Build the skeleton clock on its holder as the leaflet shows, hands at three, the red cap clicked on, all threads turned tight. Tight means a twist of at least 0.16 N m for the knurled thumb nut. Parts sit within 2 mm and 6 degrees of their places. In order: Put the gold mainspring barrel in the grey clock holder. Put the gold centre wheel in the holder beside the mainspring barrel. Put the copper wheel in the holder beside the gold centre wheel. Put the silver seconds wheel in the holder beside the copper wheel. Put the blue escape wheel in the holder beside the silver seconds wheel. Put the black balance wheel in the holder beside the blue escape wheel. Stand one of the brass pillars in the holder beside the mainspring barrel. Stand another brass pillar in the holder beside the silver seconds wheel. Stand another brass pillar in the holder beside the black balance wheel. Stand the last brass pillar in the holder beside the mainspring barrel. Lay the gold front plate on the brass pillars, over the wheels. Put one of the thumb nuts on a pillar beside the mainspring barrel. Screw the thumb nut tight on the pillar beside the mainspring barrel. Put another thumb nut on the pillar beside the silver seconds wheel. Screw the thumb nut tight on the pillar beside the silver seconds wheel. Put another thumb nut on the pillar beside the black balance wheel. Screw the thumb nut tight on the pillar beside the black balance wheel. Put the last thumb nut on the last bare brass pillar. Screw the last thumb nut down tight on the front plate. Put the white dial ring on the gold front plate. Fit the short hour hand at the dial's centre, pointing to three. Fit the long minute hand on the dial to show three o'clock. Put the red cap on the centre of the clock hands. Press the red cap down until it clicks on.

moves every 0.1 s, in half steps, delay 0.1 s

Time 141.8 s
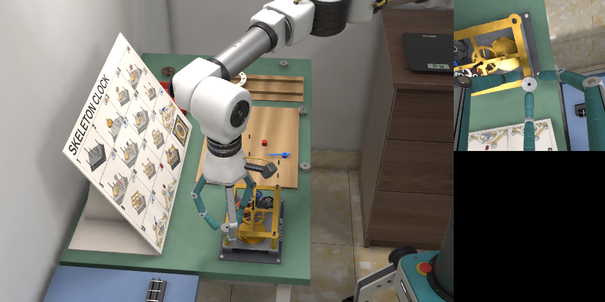C541 R494719448500600500424500435031t500478700i519511699m481511699e545640522

R503498499500512500500t500503500i497498500m504498500
R503498499500516500500t500506498i494496498m506497498
R503498499500526500500t500513495i485491494m515491494
R503498499500560500500
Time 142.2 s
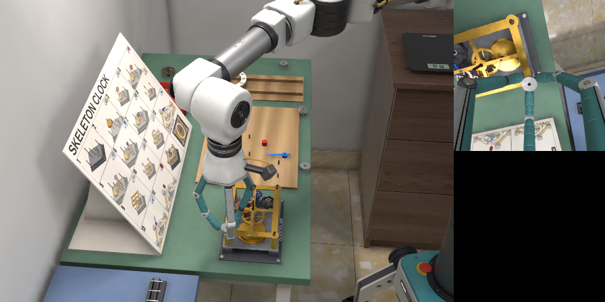C541 R494719448500600500421500439022t500483700i515508699m485509699e545640521

R503496499500600500500i485492494
R502496497500628500500
R502496497502642501500e505494491
R502496497502646501500
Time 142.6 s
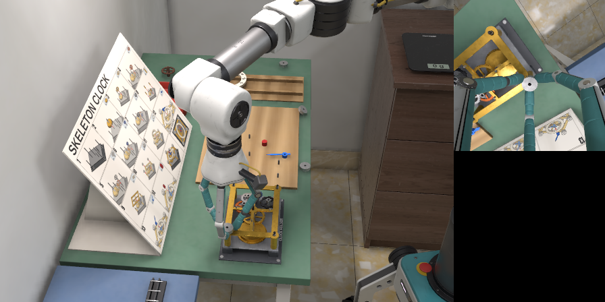C541 R494720448501600500402501480019t500485699i514508699m486508698e545640521

R503496499501648503500
R503498499499648502500t500512496m514492495
R503496499499646502500t500514495i483490493m517490494
R503496499500646500500t500512496i485491494m514492495
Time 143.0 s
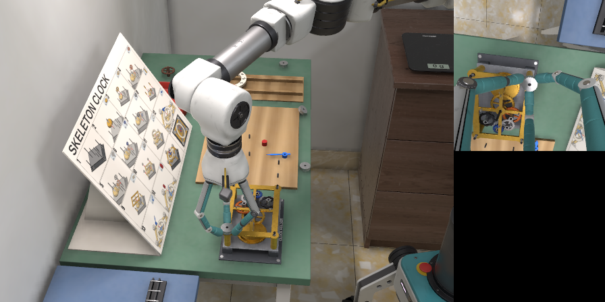C541 R494720448500600500418500558019t500485699i513508699m486508698e545639521

R503496499500646500500
R503498499500648500500
R503498499500648500500
R503498499500648500500
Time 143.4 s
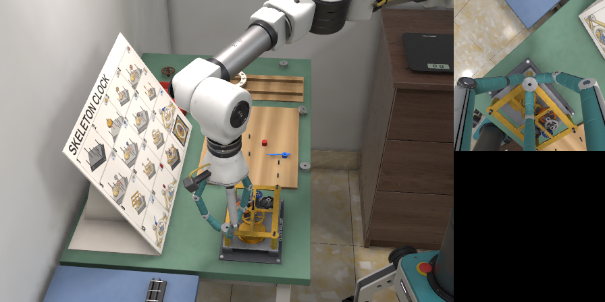C541 R494720448500600500487500599019t500485699i514508699m486508699e545639522

R503498499502646501500
R503498499502646501500
R503498499502646501500
R503496499500648500500
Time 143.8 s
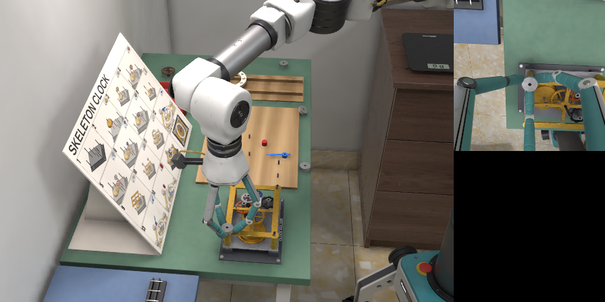C541 R494720448500600500564500577019t500485699i514508699m486508698e545639522

R503496499500648500500
R503498499500648500500
R503498499500648500500
R504498498500646500500
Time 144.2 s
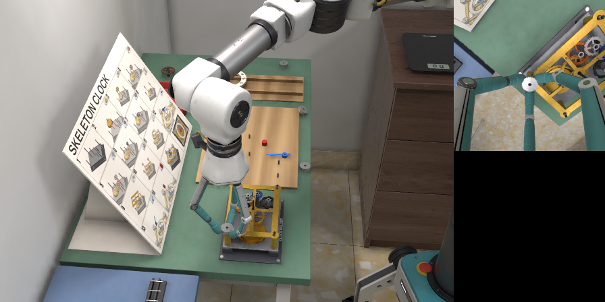C541 R494720448500600500600500505019t500485699i514508699m486508698e545638522

R504498498500646500500
R504498498502646501500
R504498498502648501500
R504498498502648501500
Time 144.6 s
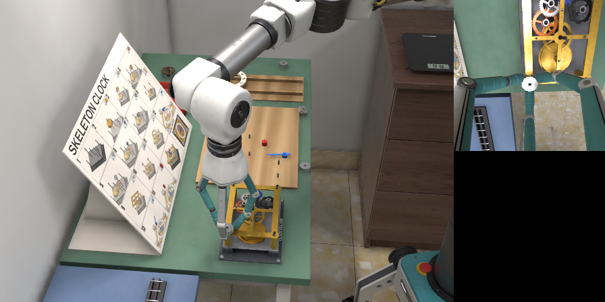C541 R494720448500600500572500430019t500485699i514508699m487508698e545638522

R503498499500648500500t500513496i481491493m515490494
R503498499500646500500t500515495i479490492m517488493
R504498498500640500500t500514496i481491493m515490494e506494494
R504498498500602500500t500511497i484492494m513492495
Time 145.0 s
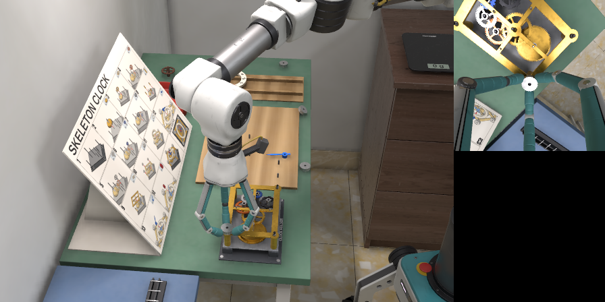C541 R494720448500600500497500400018t500485699i514508699m487508698e545638521

Ri485492494
Rm513493495
Ri486492494m512493495
hold
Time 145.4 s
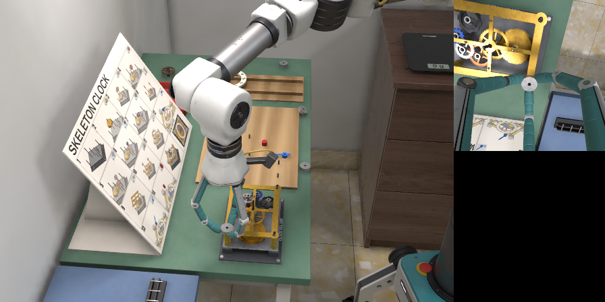C541 R494720448500600500454500411019t500484699i514508699m486507698e545636521

hold
R504496498500494500500t500506498i493496498m506497498
R504496498499482502500t500501500i500500501m501500500
R504496498499444502500t500499500i501501500m499500500
R503496499500404500500t500498500i502501500m499501500
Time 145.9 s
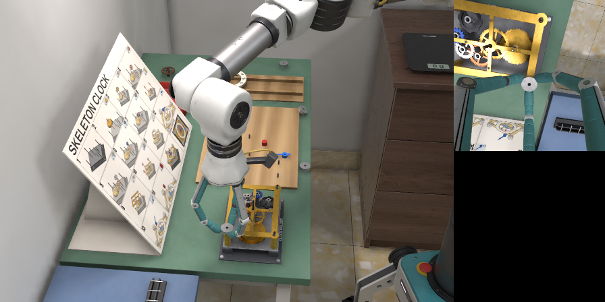C541 R494720448500600500457500410020t500483699i514508699m485508699e545636521

R503496499500372500500t500498500m499501500
R502498501500358500500t500498500i503501500m499502500
R502498501500354500500t500497500i503501500
R503498499500354500500m499501500
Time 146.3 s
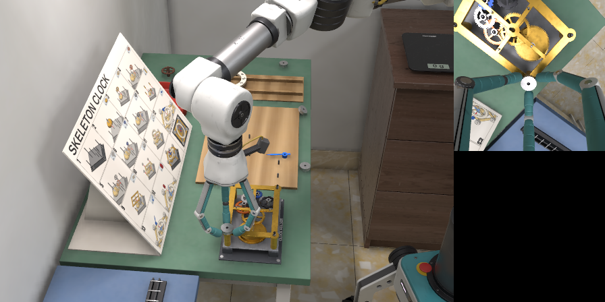C541 R494719448500600500516500401025t500480699i516509699m483509699e545637521

R503498499500354500500i502501500m499501500
R503498499500352500500t500499500i501501500m498501500
R503498499500352500500i501501500
R503498499500352500500t500499500
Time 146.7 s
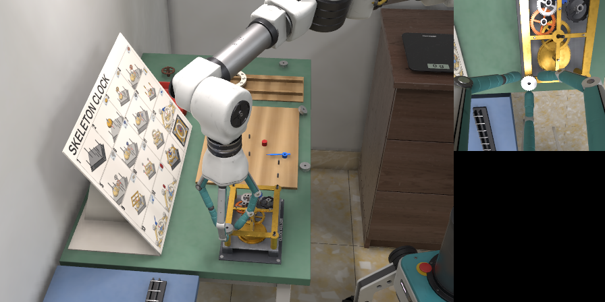C541 R494719448500600500583499445030t500478699i519510699m482510699e545637521

R503498499500352500500m499501500
R503498499499352502500
R503498499499354502500
R503498499499354502500
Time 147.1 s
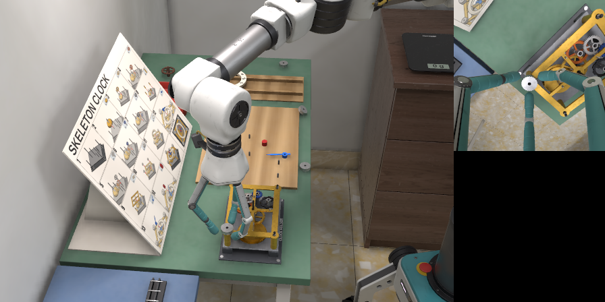C541 R494720448501600500597499525033t500477699i519511699m480511699e545638521

R503498499500354500500
R503498499500352500500
R503498499500352500500
R504498498500352500500
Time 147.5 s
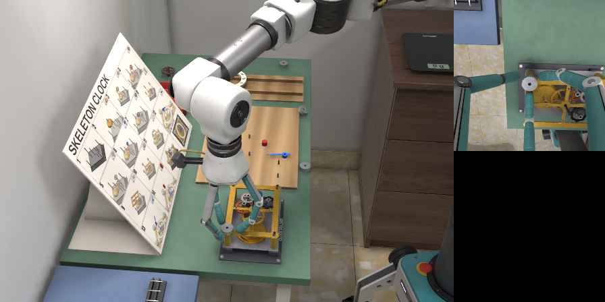C541 R494720448500600500548500588033t500477699i519511699m480511699e545639521

R503498499500352500500
R503498499500354500500
R503498499500354500500
R503498499500354500500
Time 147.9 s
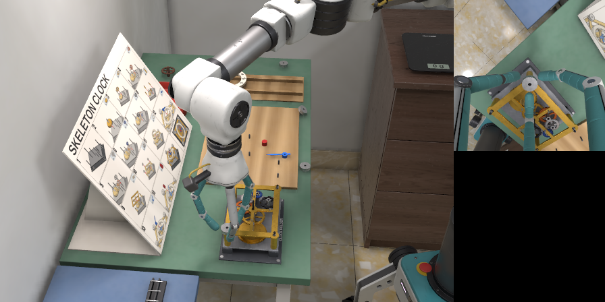C541 R494720448500600500467500595033t500477699i519511699m480511699e545639521

R503498499500352500500
R504498498500352500500
R504498498500352500500
R503498499500352500500
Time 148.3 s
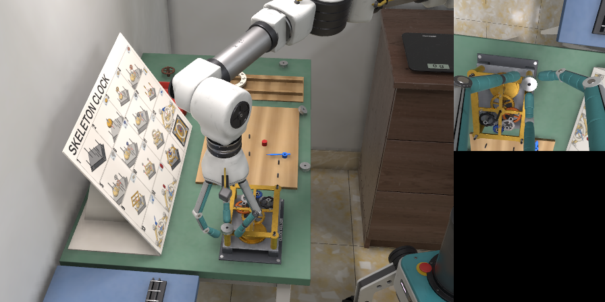C541 R494720448500600500408500540033t500477699i519511699m480511699e545640521

R503498499500352500500
R503498499500360500500
R503498499500400500500
R503496499500444500500
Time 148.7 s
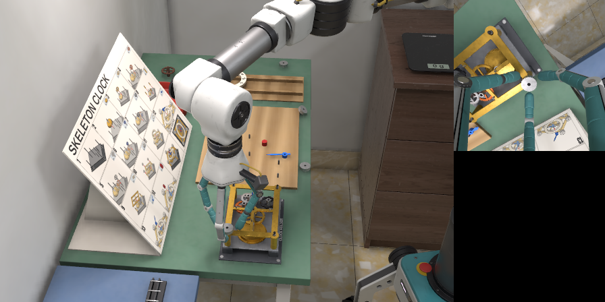C541 R494720448500600500408500460033t500477699i519511699m480511699e545640521

hold
hold
hold
hold
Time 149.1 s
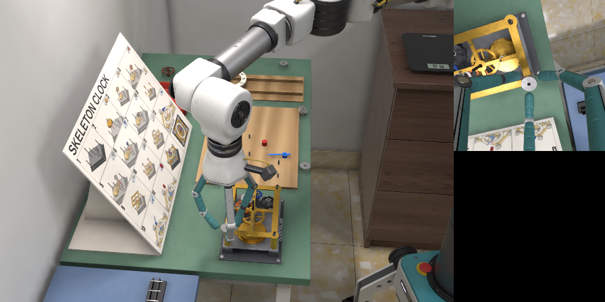C541 R494719448500600500421500439033t500477699i519511699m480511699e545640522

R503498499500502500500t500505500i496498500m503498500
R503498499500506500500
R503498499500508500500t500505500m503498500
R503498499500512500500t500504500i497498500m503498500
R503498499500516500500m503498500
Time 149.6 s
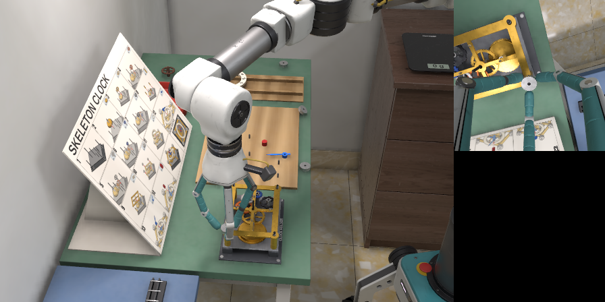C541 R494719448500600500419500441024t500482700i516509699m483509699e545640522

R503498499500526500500t500501500i499500500m501500500
R503498499500560500500t500510496i488493495m511494496
R503498499500598500500t500518493i477487490m521488491
R503498499502628501500t500516494i481490492m517489493
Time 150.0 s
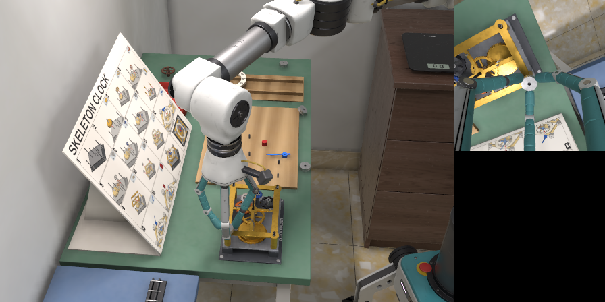C541 R494720448500600500409500459020t500484699i514508699m486509699e545640522

R503498499502640501500t500514495i483490493m514489494
R503498499502644501500
R503498499499644502500t500513496i484490494m513488494
R503498499499646502500
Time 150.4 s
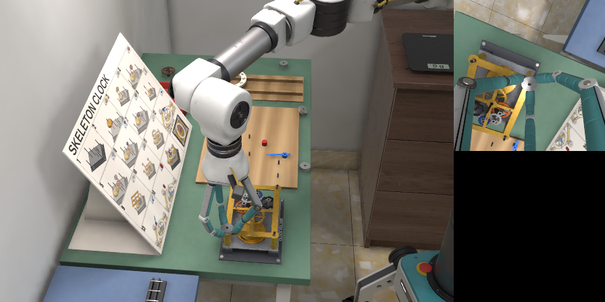C541 R494720448500600500406500535019t500485699i513508698m487509698e545640521

R503498499500646500500
R503498499500646500500e501496491
R503498499500646500500
R503498499502646501500
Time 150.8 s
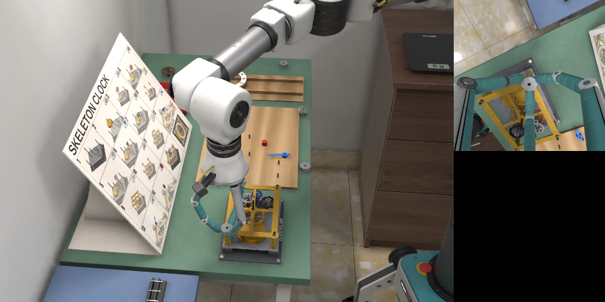C541 R494720448500600500461500592019t500485699i513508698m487509698e545640522

R503498499500646500500t500512496i486490494m513489494
R504498498500646500500
R503498499500646500500
R503498499502644501500
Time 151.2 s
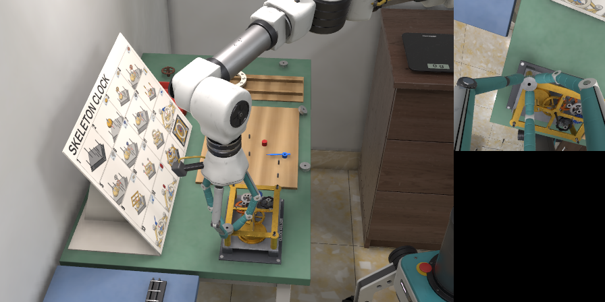C541 R494720448500600500541500591019t500485699i513508698m487509698e545639522

R503498499502644501500
R504498498502646501500
R503498499500646500500t500513496i485490494m513488494
R501498498500646500500
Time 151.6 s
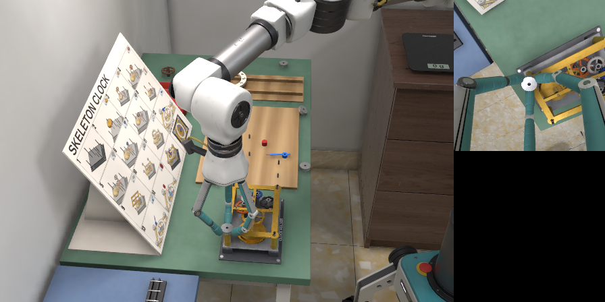C541 R494720448500600500594500533019t500484699i513508698m487508698e545638522

R501498498500646500500
R501498498500646500500
R503498499500646500500t500514495i484489493m513487494
R503498499500646500500t500516495i481488492m516485493
